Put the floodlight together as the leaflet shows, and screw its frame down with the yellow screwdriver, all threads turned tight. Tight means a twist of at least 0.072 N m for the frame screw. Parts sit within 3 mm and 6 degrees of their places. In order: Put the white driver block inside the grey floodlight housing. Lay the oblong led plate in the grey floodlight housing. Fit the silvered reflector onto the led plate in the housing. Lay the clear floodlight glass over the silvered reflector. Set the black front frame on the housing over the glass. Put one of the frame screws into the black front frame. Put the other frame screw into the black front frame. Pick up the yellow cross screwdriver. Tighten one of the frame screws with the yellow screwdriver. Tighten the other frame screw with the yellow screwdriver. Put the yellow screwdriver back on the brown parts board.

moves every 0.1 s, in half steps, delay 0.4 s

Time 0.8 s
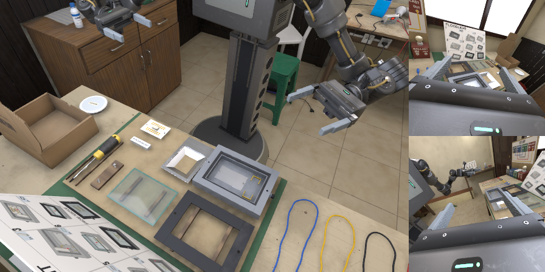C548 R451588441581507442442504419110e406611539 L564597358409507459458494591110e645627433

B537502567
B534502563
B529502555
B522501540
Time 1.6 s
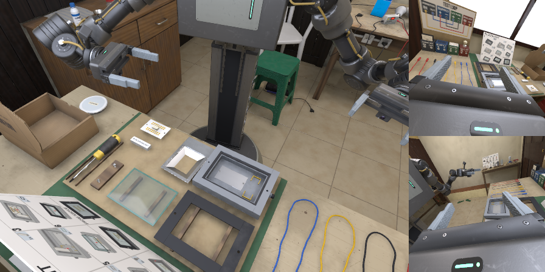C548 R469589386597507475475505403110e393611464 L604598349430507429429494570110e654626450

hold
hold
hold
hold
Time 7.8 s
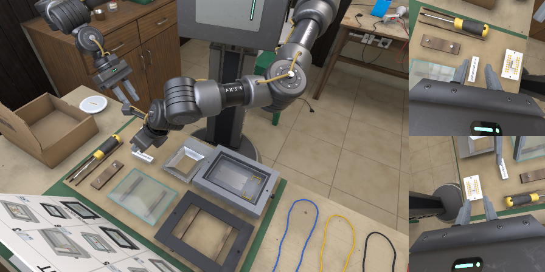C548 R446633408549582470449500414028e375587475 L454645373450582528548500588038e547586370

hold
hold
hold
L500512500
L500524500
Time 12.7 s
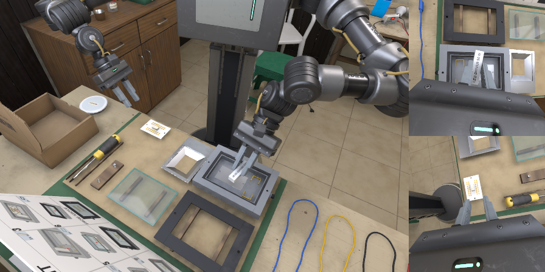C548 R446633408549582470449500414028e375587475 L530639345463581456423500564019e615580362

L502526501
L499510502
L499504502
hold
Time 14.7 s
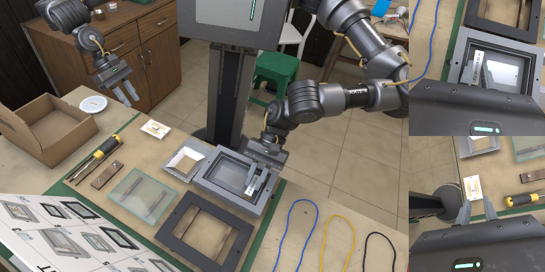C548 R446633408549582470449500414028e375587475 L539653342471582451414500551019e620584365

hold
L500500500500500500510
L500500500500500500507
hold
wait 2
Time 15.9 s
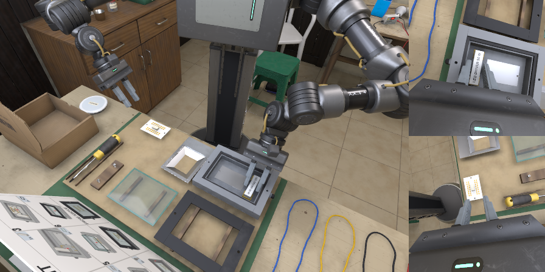C548 R446633408549582470449500414028e375587475 L539654342471582451414499551026e621585365

R553550483 L557430518500508500540e562428511
R532550491 L576452524500512500540e589442532
R513538498 L578472524501512498540
R502522501 L562486522501510498540
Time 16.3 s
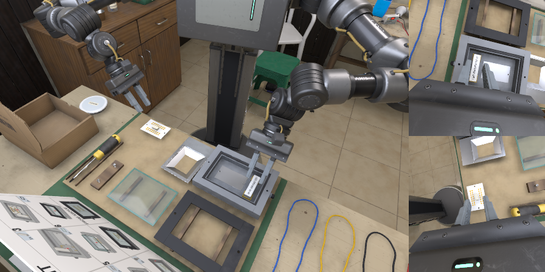C548 R457636405549582470448500414028e377589466 L540642343470582451414499552034e620577363

L542490513500508500529
L521496507
hold
hold
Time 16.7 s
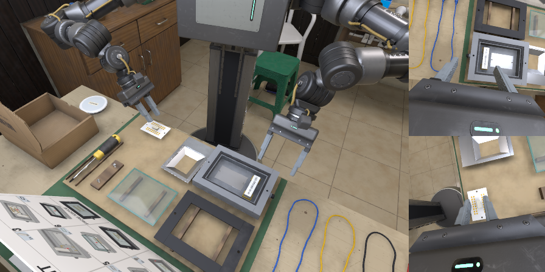C548 R462645403549582470448500415028e382597461 L554633347467582453418500558089e635567368

hold
hold
hold
hold
R500512500
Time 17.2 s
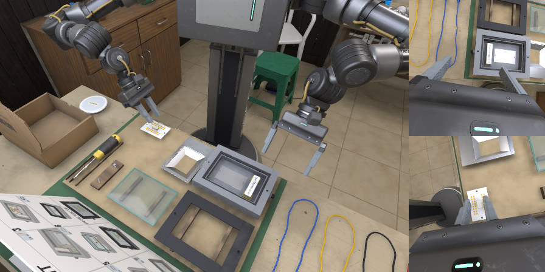C548 R462645403549582470448500415028e382597461 L557633348465582454420500560110e642567373

R501524498
R503538499500498500500
R502546501
R502540501
R500528500
R500514500
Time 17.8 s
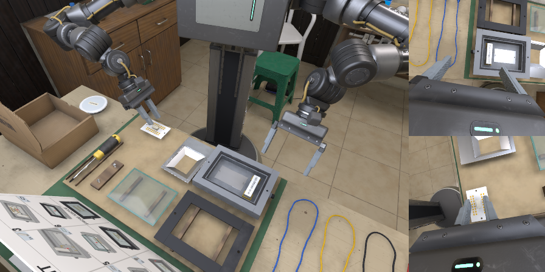C548 R463648403549582470448500415028e382599462 L557633348465582454420500560110e642567373

hold
hold
R499500502
hold
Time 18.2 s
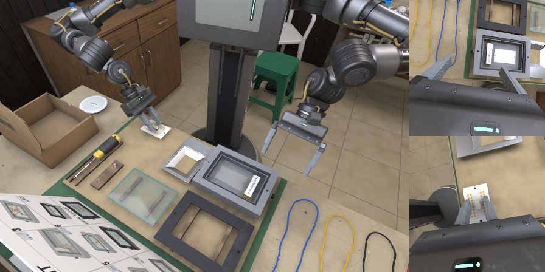C548 R463655403549582470449500414028e384603464 L557633348465582454420500560110e642567373

R500500500500500500472
R500500500
hold
hold
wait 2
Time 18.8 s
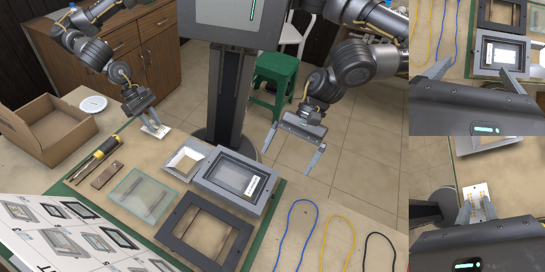C548 R463656403549582470449500414027e384603465 L557633348465582454420500560110e642567373

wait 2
R500484500
R500462500
R503434497
R514418490
R540430466e512460420
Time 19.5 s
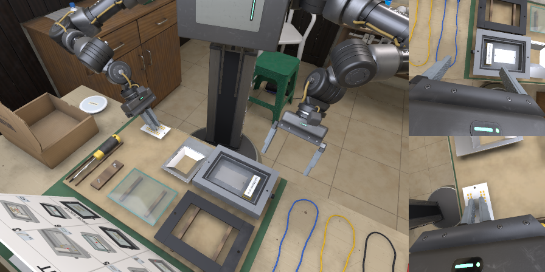C548 R463656403549582470449500414011e384603465 L557633348465582454420500560110e642567373

R568456444e533472393
R585480428e552480380
R590494426e561486385
R590498426e570494396
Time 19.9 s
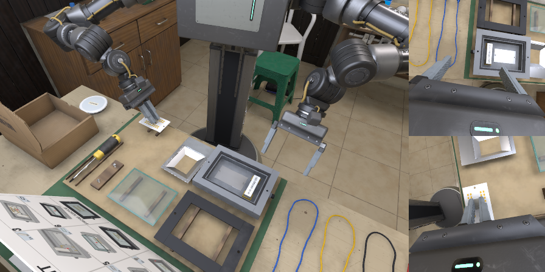C548 R464645402549582470449500414011e383598460 L557633348465582454420500560110e642567373

R590498426e578502405
R590498427
R590500426
R590498426
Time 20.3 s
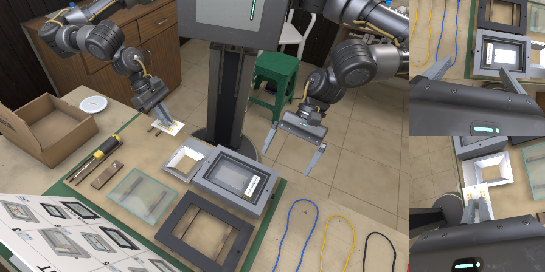C548 R479639390549582471449500414011e392593438 L558633348465582454420500560110e642567373

R590498426
R590498426
R588498427
R585502428
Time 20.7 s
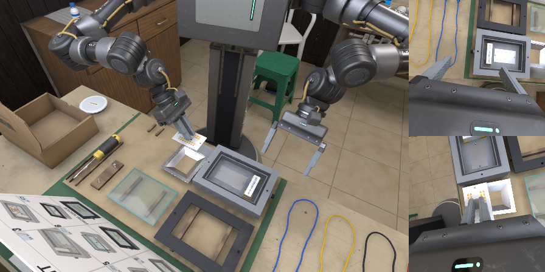C548 R496639375549582471449500414011e408593420 L557633348465582454420500560110e642567373

R580508433
R554524454
R528540477
R506540494
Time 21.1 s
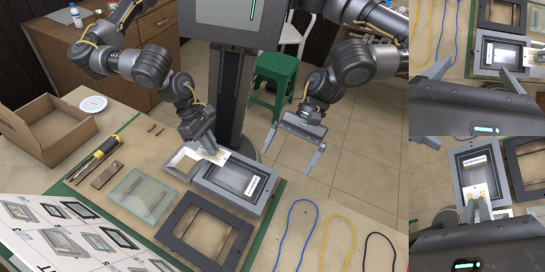C548 R514639361549582471449500414011e427592408 L557633348465582454420500560110e642567373

R498526499
R498512499
hold
hold
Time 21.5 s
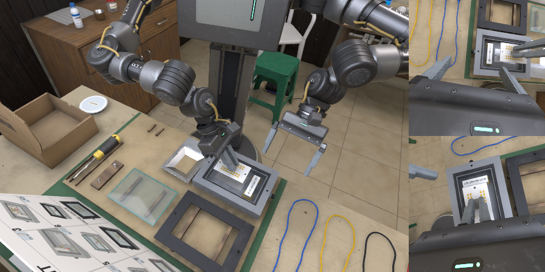C548 R526643351549582471449500414011e440592403 L558633348465582454420500560110e642567373

R499498502
hold
hold
hold
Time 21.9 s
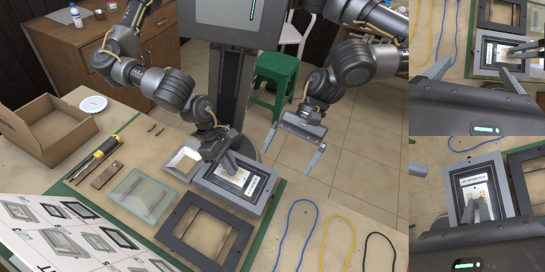C548 R526647351549582470449500414011e440594404 L557633348465582454420500560110e642567373

hold
R500500500
hold
hold
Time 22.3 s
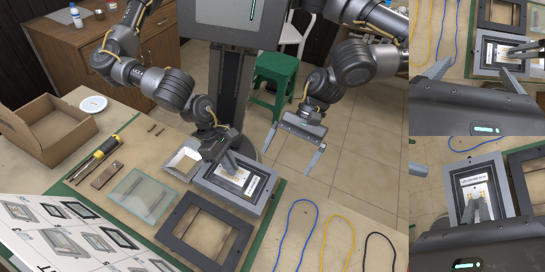C548 R526647351549582470449500414011e440594404 L557633348465582454420500560110e642567373

R500510500
R502518501
R501526503
R499526502
R497524501
R498516499
R500508500
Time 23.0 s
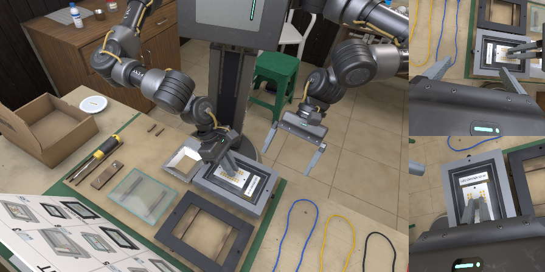C548 R526649351549582471449500414011e441595404 L557633348465582454420500560110e642567373

hold
hold
hold
hold
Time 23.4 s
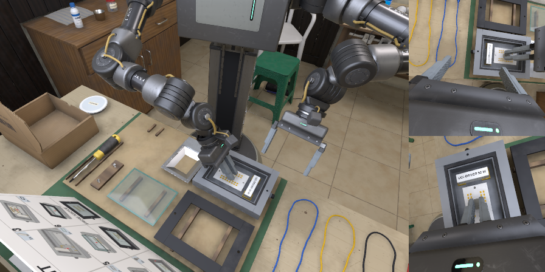C548 R526653351549582470449500414011e441597405 L557633348465582454420500560110e642567373

R500502500500500500510
R500502500500500500509
hold
hold
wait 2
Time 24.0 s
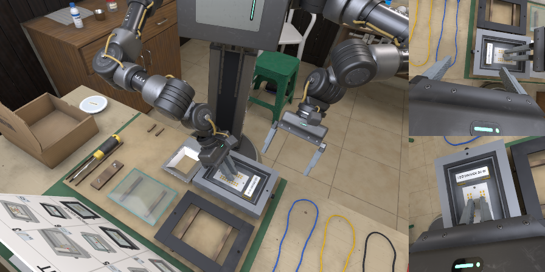C548 R526654351549582470449500414020e441598405 L557633348465582454420500560110e642567373

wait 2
R500482500
R499462502
R495434503
R487422508
R456438522
R424474537501500503500
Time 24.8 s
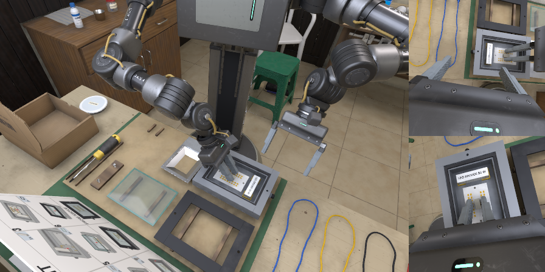C548 R526652351549582470449500414020e441597405 L557633348465582454420500560110e642567373

R402506547503502503500
R398520552
R397526554
R400528553501500503500
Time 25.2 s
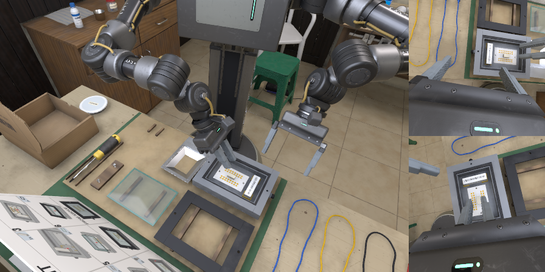C548 R521639354549582470448499414020e436590404 L558633348465582454420500560110e642567373

R408536547503502503500
R425542539
R455542524
R480536511
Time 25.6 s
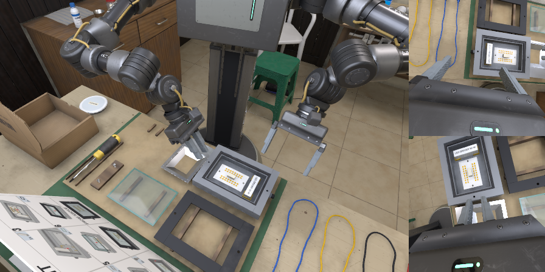C548 R501643364548583470448500415020e418593413 L557633348465582454420500560110e642567373

R496524501
R500510500
hold
hold
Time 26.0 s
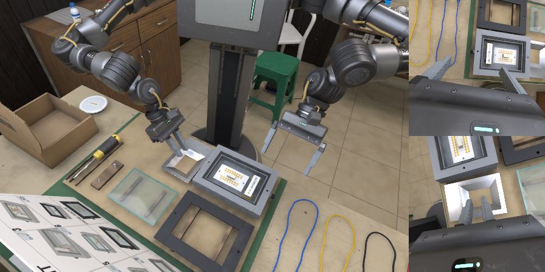C548 R488650370547584471447500415020e406596424 L557633348465582454420500560110e642567373

hold
hold
R500510500
R500520500
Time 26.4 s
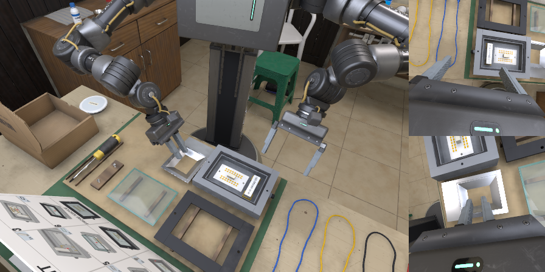C548 R488653370546584471447500415020e406598425 L557633348465582454420500560110e642567373

R497528501
R496526501
R492518504
R489506507
R487500508
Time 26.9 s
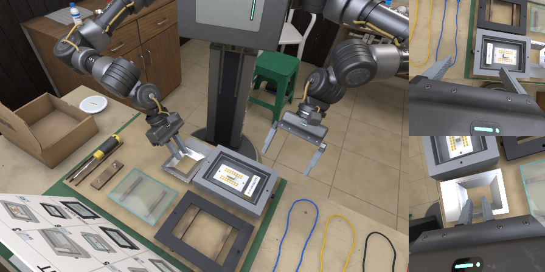C548 R488654370546584471447500415020e406599426 L557633348465582454420500560110e642567373

R486500510
R486500510
R489498509
R494496505
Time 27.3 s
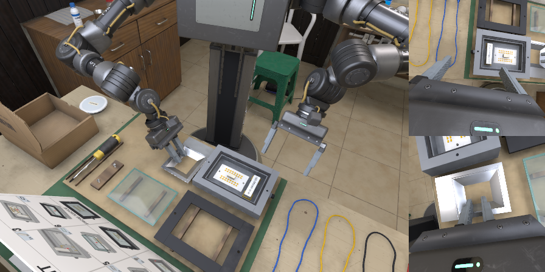C548 R487658371546584471447500415020e406601428 L557633348465582454420500560110e642567373

R500492500
R503486497
R503482497
R503472499
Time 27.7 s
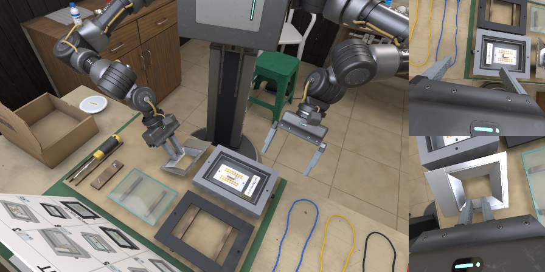C548 R484658372546584471447500415020e403601430 L557633348465582454420500560110e642567373

R502462501
R499462502
R499470502
R500484500
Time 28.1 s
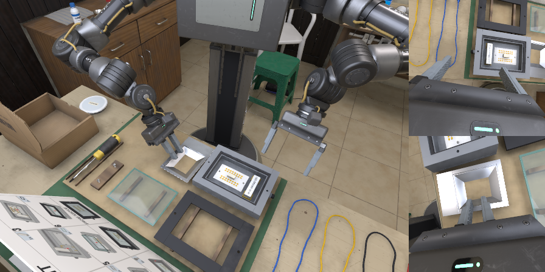C548 R484656372546584471447500415020e403600429 L557633348465582454420500560110e642567373

hold
hold
R500498500
hold
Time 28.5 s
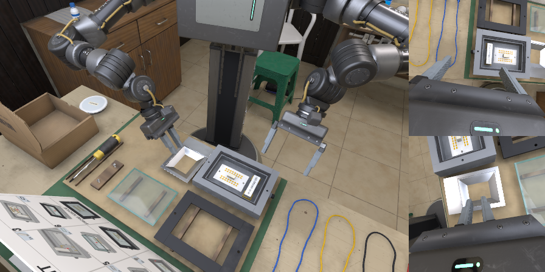C548 R484649372546584471447500415020e402596427 L557633348465582454420500560110e642567373

hold
hold
R498484499500502500500
R494468498502504501480
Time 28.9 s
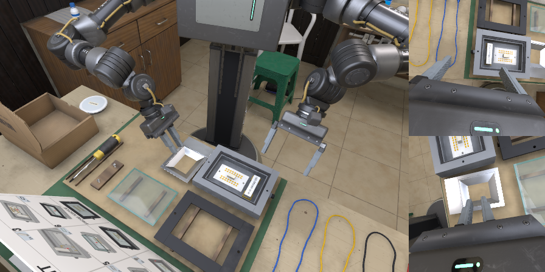C548 R484648372546584471447500415020e402595427 L557633348465582454420500560110e642567373

R482466492504516501500
R469478486508528502500 L497500501
R458486481512536502500e489468495 L484502503503500499500
R452490479514538502500e490460491 L467502506506500495500
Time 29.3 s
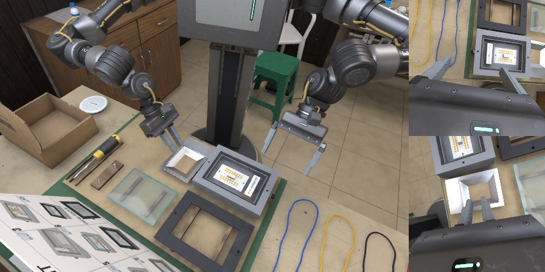C548 R484646372546584471446500416020e402595427 L557633348465582454420500560110e642567373

R450492478511538504500e490458491 L441504509511498493500e407474448
R452494481511540504500e490454491 L419506512514498490500e373454437
R450492480511540504500e493450487 L403508516517498486500e350438436
R450490480513540504500e496446486 L394508517519498485500e337432451
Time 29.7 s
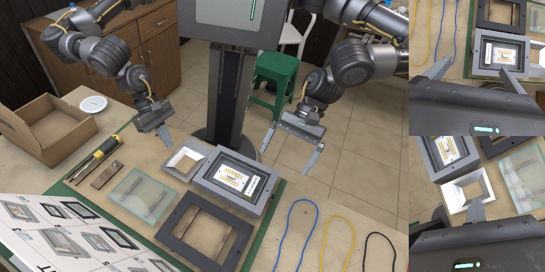C548 R478642369539586468431504427000e401589425 L556633349466583455420499560110e641567372

R451490483513540504500e498448487 L392508519519496485500e338440468
R453490483511540504500e500446485 L392506519519496485500e349462480
R453492483511540504500e502450486 L393508521519498485500e355468495
R453492481511540504500e507448485 L393506519519498485500e362470507
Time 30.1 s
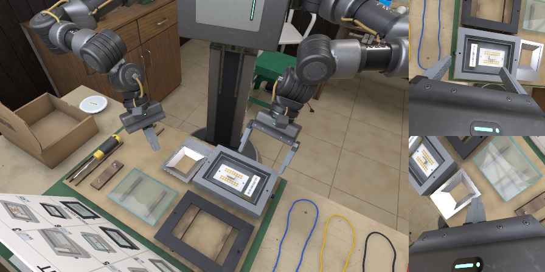C548 R468640365528590466414508449000e399580423 L539634351472589463419499559110e619559361

R453490481514540502500e509452484 L392506519519498487500e363480516
R453490483514540502500e511450485 L392506519519498487500
R455490484511538504500e510454487 L393508519519498487500
R455490484511538504500e516454484 L397510520519498487500e374492542
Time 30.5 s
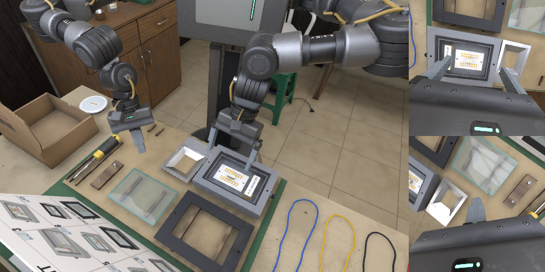C548 R459638361517593467404509475000e399570421 L518636355483595475418500557110e588550356

R452490485513540504500e516454482 L411526518516498488500e385500546
R452490485513540504500e522454482 L429538511511498493500
R454492486513540504500e522462484 L460548506508498496500
R457490482511540504500e527462481 L485540500
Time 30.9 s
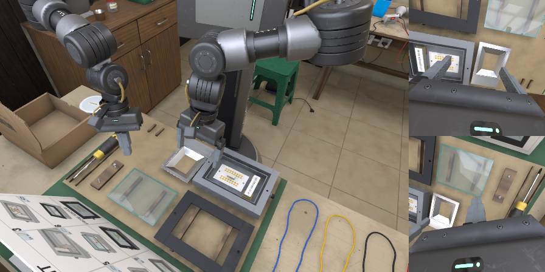C548 R450637358507596472400508502000e401561418 L497638358492599488417500556110e562548360

R459490483511538504500e529460482 L499524497500500500500
R462490486510532503500e529466482
R469494492508526502500e523476486
R478494495506518502500e518486489
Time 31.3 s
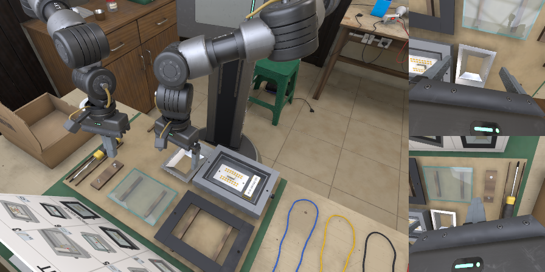C548 R440635355499598480405505530000e404552415 L485645360497600496416500555110e543551368

R489498496e511494493
R497498497e505494497
Re503498499 L502500501
hold
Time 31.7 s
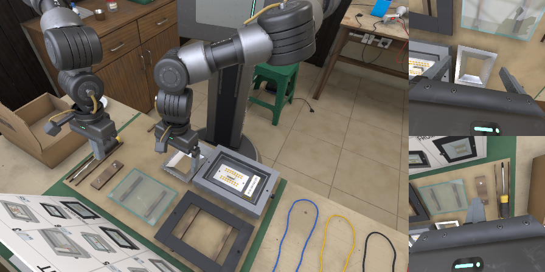C548 R433634352494599487413501549000e409546412 L485647360497600496416500555110e542553368

hold
R500500500500502500500
hold
hold
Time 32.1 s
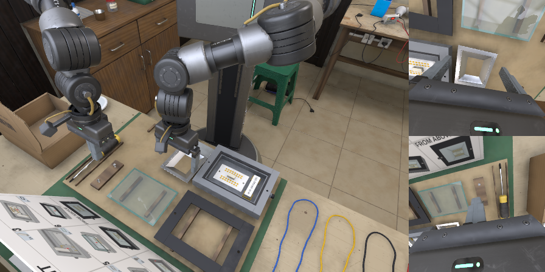C548 R432634352493599488414500551000e411545411 L485647360497600495416500555110e542553368

hold
L500502500
L500506500
L500510500
L500512500
L500514500
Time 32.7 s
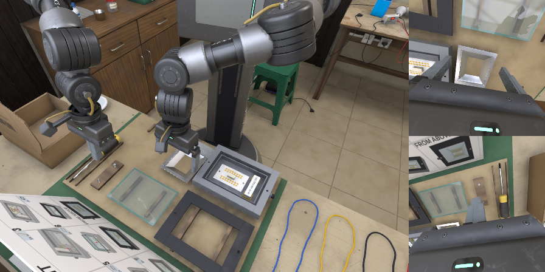C548 R432634352493599488415500552000e411545411 L485647360497600495416500555110e543553368

L500514500
L500512500
L500512500
L499512502
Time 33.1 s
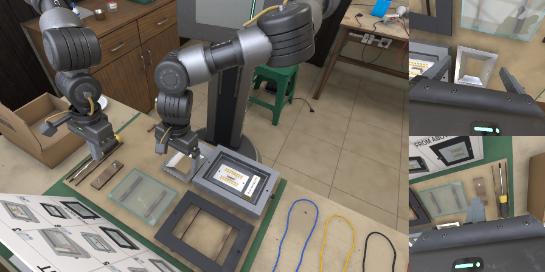C548 R432634352493599488415500552000e411545411 L485648360497600495416500555110e542554368

L499512502
L500512500
L500512500
L500512500
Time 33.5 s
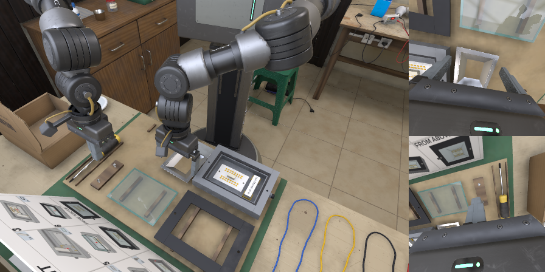C548 R432634352493599488415500552000e411545411 L485651360497600495416500555110e542556368

L500512500
L500512500
L500512500
L500512500
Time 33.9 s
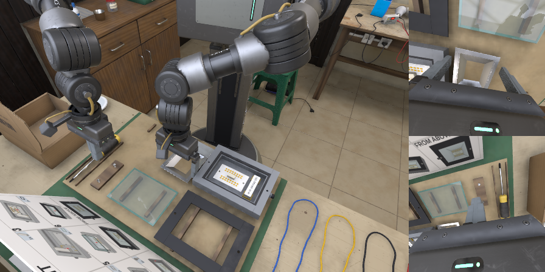C548 R432634352493599488415500552000e411545411 L485654360497600496416500555110e542558368

hold
hold
hold
L502500501500500500460
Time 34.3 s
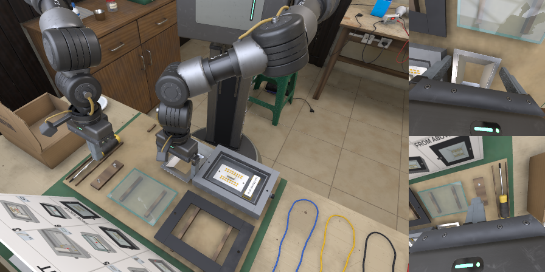C548 R432634352493599488415500552000e411545411 L484656360497600495416500555110e541560368

L502500501500500500460
L500500500500500500460
L500500500500500500460
L499500502500500500490
L499500502500500500490
